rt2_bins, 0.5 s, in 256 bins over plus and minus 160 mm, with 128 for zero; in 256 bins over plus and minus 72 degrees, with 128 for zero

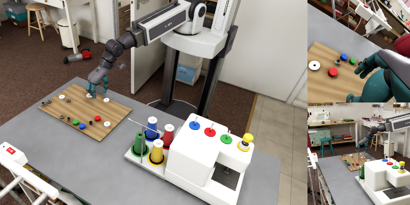R 640 -134 127, 1 0 -100, 97 -24 1, 44, tips 15 18 122, 23 77 123, 6 77 123, -9 31 79, -18 32 70. Base. Camera 1201 523 798, -65 -39 -65, -56 82 6

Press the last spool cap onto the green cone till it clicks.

0 100 49 99 128 128 109 134 128 128 128 128 128 128 128 128 128 128 128 128 128 128 128 128 128 128
